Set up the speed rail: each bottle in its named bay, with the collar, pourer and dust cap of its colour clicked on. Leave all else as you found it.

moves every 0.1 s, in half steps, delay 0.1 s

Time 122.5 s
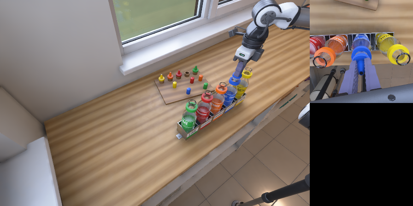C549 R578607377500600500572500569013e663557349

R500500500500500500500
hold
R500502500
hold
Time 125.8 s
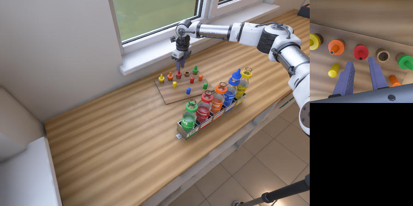C549 R528641437500600500572500569027e601574386

R493536505
R496546505
R497540503
R499528502501500498473
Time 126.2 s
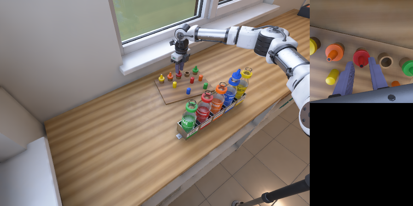C549 R527649438500600500572500569027e599578386

R500516500
R500508500500500500500
hold
hold
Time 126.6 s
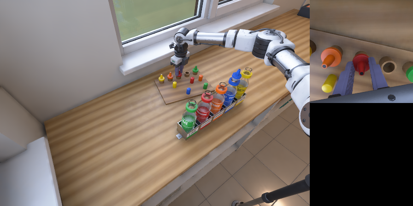C549 R527651439500600500572500569022e599579386

hold
hold
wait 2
R501488498
R501470498
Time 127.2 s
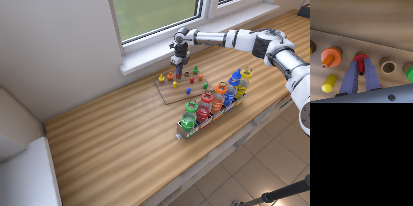C549 R527651439500600500572500569013e599579386

R500438500
R500418497
R504420477
R507436451
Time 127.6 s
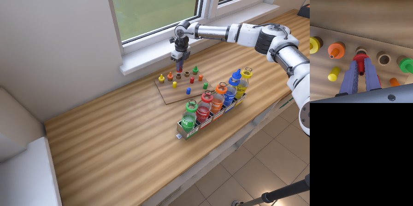C549 R527638438500600501572500569013e602571386

R513446428
R515448413
R517450405497502500500
R515448403
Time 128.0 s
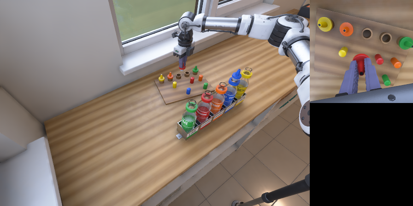C549 R530627422500600501572499569013e613565384

R517450402
R518450403
R517450405
R515448403
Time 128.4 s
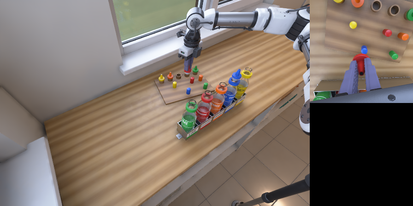C549 R533616402500600501573499569013e621558381

R515450403
R517450402
R517452402497502500500
R517454402
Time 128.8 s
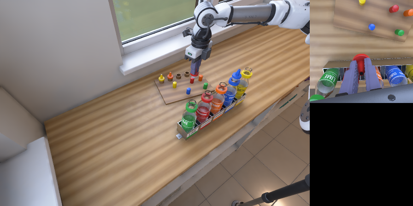C549 R537606382500600501573499569013e627551377

R517460405
R514466408
R510478428
R508488452
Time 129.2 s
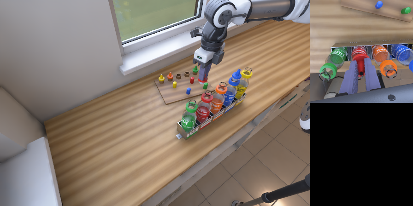C549 R540599363500600501573499568013e629546375

R504496477
hold
hold
hold
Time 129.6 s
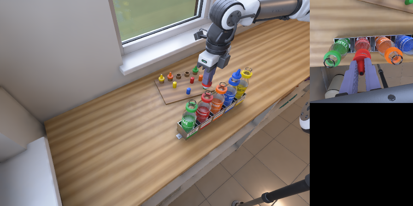C549 R541598359500600500573500568013e629546375

hold
R508504491
R514510483
R515518482
R513526487
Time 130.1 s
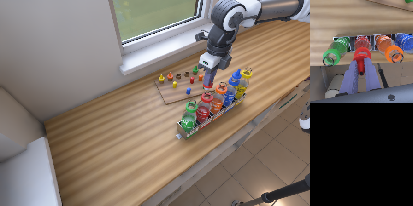C549 R542599357500600500573500568013e631547374

R508532494
R501534498
R498532499
R498528499
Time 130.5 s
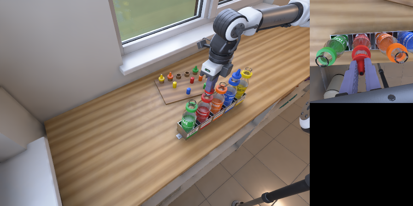C549 R544606356500600500573500568013e631550375

R500526500
R500532500
R500534500
R500532500
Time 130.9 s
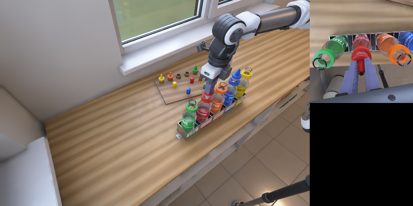C549 R544607356500600501573499568013e631550375

R500524500
R500514500
R500502500
R500494500
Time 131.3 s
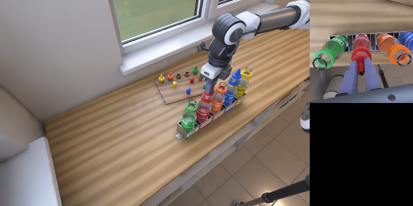C549 R544607356500600501573499568013e631550375

R500492500
hold
hold
hold
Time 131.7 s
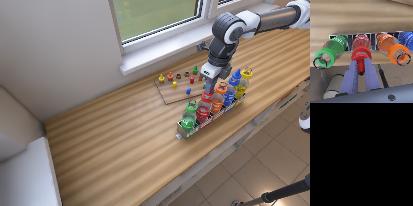C549 R544606356500600500573500568013e631550374

R500500500
R500504500500500500514
hold
hold
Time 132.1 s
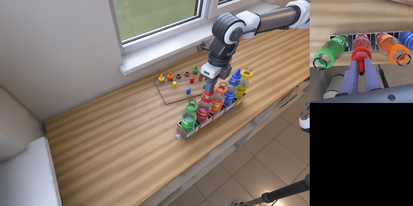C549 R544607356501600500573500568013e631550375

R500500500
hold
hold
hold
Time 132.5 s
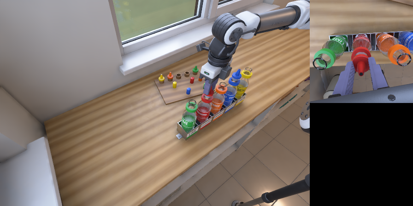C549 R544607356500600500573500568027e631550375

hold
R500486500
R500470500
R498456506
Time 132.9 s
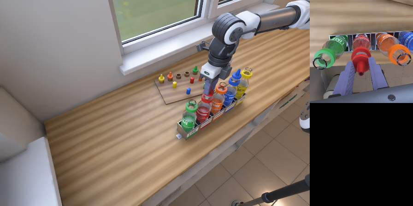C549 R544605356500600500573500568027e631549374

R494458516
R485486540
R477520562500500500500
R470544577
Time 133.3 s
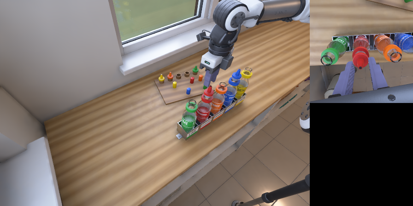C549 R542599361500600500573500568027e630549375

R468552585
R467554590
R466554591
R464554593
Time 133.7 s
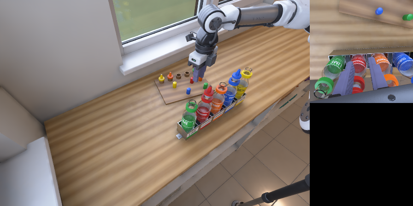C549 R535610379500600499573500568027e624555379

R464554593
R466554591
R466554591
R464554590503500500500
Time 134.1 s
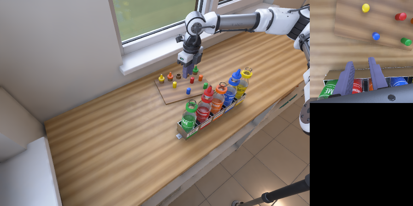C549 R528621398500600499573500568027e615562383

R464554590
R466554591
R466554591
R467552590
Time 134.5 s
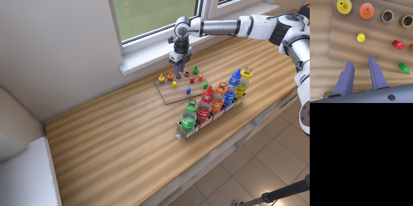C549 R521631416500600499573500568027e603568386

R468548582
R475536565
R483524543
R491512521
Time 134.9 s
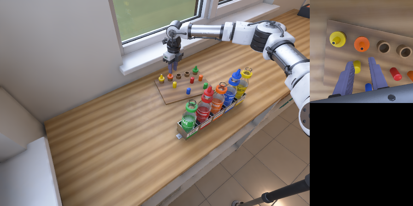C549 R515640431500600499573500568027e592573387

hold
hold
hold
hold
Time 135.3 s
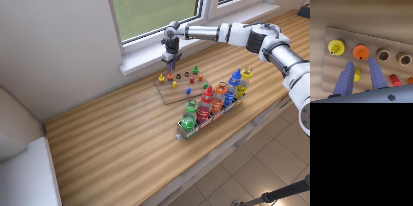C549 R515641433500600500573500568027e591573387

R499506504
R495518506
R495534506
R495546503
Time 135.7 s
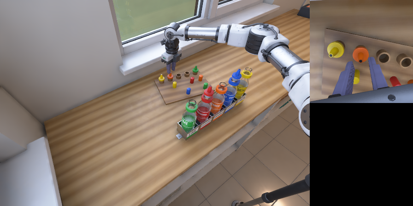C549 R514645434500600500573500568027e590575387

R499540502
R498528499500500500473
R500514500
R500508500
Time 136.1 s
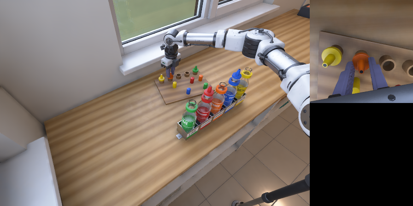C549 R514651434500600500573500568027e589579387

hold
hold
hold
hold
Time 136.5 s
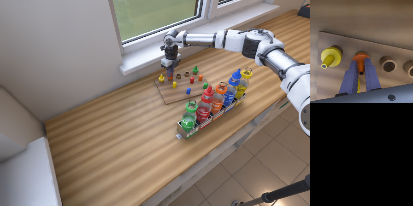C549 R514651434500600500573500568013e589579387

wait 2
R500484500
R500462500
R500432500
R504416493
R520418470
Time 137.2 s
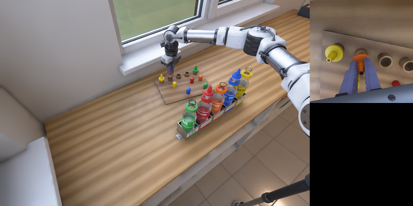C549 R514642434500600500573500568013e590572387

R538434445
R553444427
R557444420
R559444414
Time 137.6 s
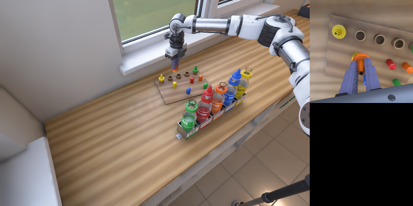C549 R522628422500600501573500568013e606564385

R559446414
R559446414e579474474
R559444414
R559444414497502500500
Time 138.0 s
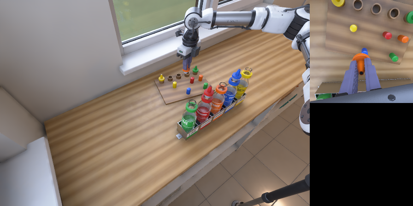C549 R534616405500600501573499568013e623558380

R559444414
R560446412
R560450412
R560454412
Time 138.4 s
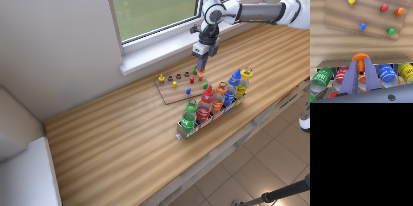C549 R546605387500600501574499567013e637552372

R558460415
R545474433
R530488455
R515496479
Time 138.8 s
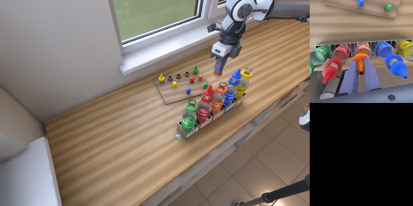C549 R557598371500600501574499567013e646549364

hold
R500500500
hold
hold
R508502491
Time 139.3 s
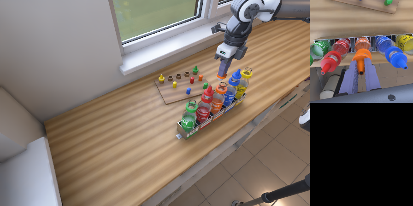C549 R558598370501600500574500567013e647549364

R516508484
R517518483
R512526486
R506532492
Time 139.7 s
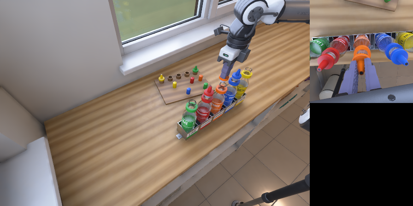C549 R560601367500600500574500567013e650551362

R503532497
R500532500
R500530500
R500526500
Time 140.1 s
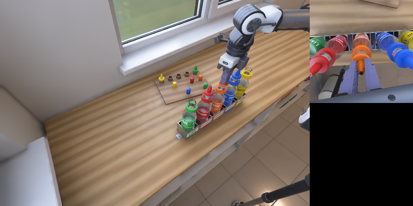C549 R561607366500600500574500567013e650554362

R500532500
R500534500
R500532500
R500524500
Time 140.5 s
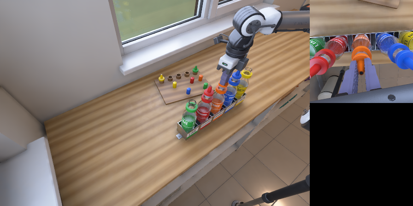C549 R561607366500600501574499567013e650554362

R500514500
R500504500
R500494500
R500492500
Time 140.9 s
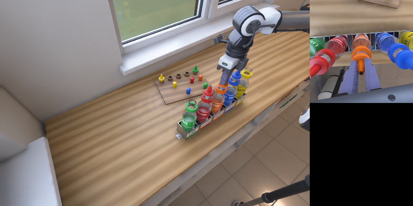C549 R561607366501600500574499567013e650554362

hold
hold
hold
R500502500
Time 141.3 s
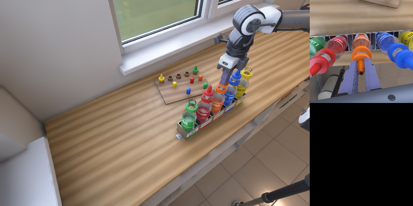C549 R561606366501600500574499567013e650554362

R500504500502500501514
R500504500
hold
hold
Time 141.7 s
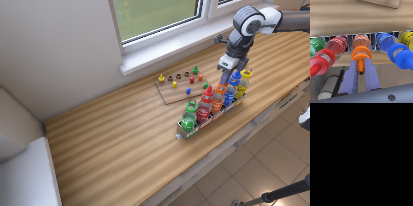C549 R561607366500600501574499567019e650554362

hold
hold
hold
hold
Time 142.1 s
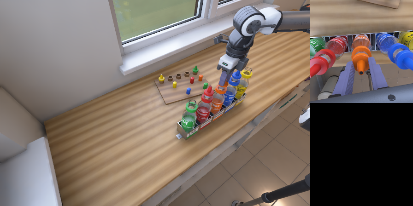C549 R561607366500600501574499567027e651554362

R500484500
R500466500
R498454512
R497460526
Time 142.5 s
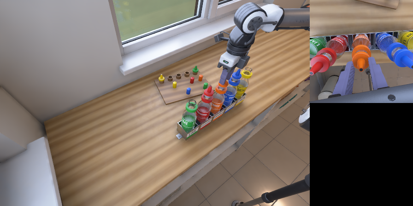C549 R561602366500600501574499567027e650552362

R495490556
R495522581
R493544599
R491552604500500500500
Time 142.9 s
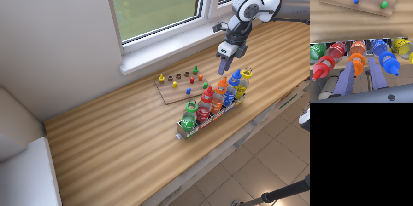C549 R560602379500600500574500567027e647554365

R491558604
R491560604
R491562604
R492562603
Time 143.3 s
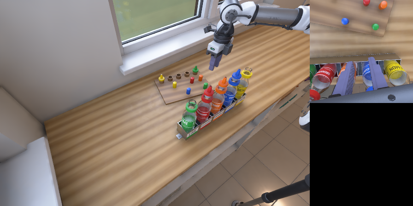C549 R558613401500600499574501567027e641562371

R491564602
R491564602
R491564602503500500500
R492564600
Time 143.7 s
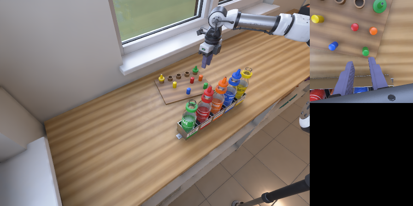C549 R557626422500600499574501567027e632568377

R492564600
R493558593
R494546573
R496530549
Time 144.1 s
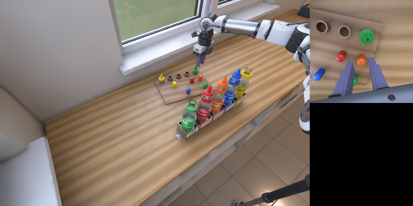C549 R555638441499600499574501567027e621574382

R498516524501500498500
hold
hold
hold
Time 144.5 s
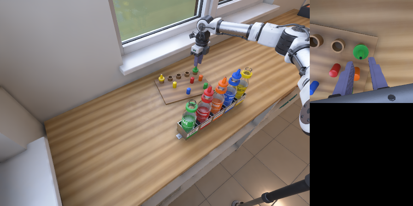C549 R555641446500600499574500567027e618575383

hold
R497508503
R495518506
R494536508
R496546505
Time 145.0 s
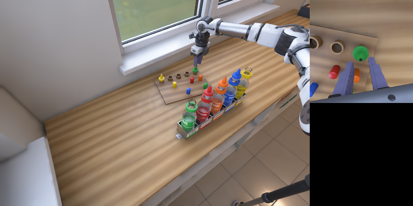C549 R554643446500600500574500567027e616577383

R499542502
R500528500502500501473
R500514500
R500506500
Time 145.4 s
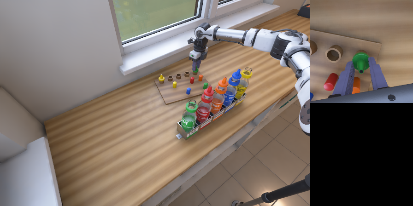C549 R554651447500600500574500567027e616580383

hold
hold
hold
R500502500
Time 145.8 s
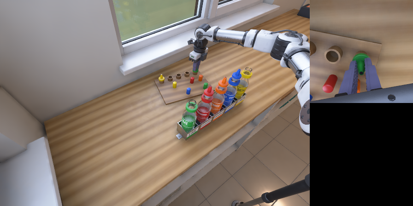C549 R554651447500600500574500567013e616580383

hold
hold
R500484500
R500464500
R498434499
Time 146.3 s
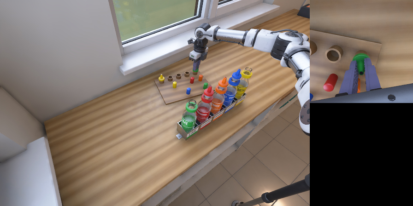C549 R554648447499600500574500567013e616579383

R496416492
R490422465
R482438438
R475450414
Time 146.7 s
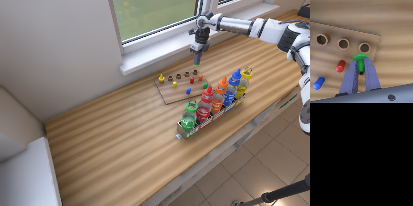C549 R552633440500600501574500567013e620571382

R470452402
R468452398
R469452396
R469452396497500500500
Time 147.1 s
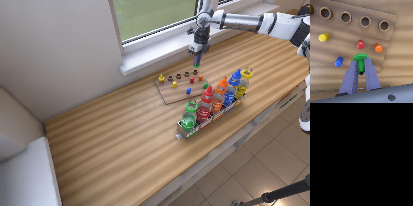C549 R545623420500600501574499567013e626564379

R468454395
R468454395
R468456395
R468458395
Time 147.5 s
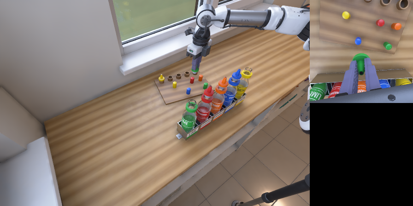C549 R539613398500600501574499567013e626558379

R466460394
R467462392
R467464392
R467468392
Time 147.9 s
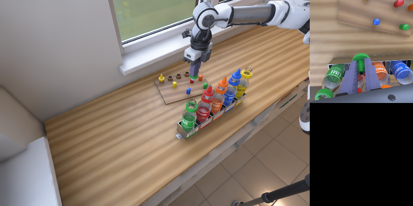C549 R532606376500600501574499567013e622552379

R466470391497500500500
R467472392
R469474399
R477480421
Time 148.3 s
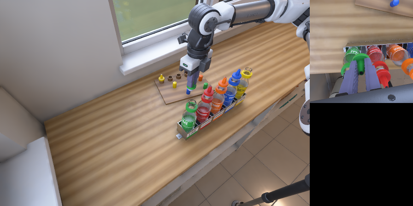C549 R526600355500600501574499567013e611546381

R484486448
R492494475
R496498492
hold
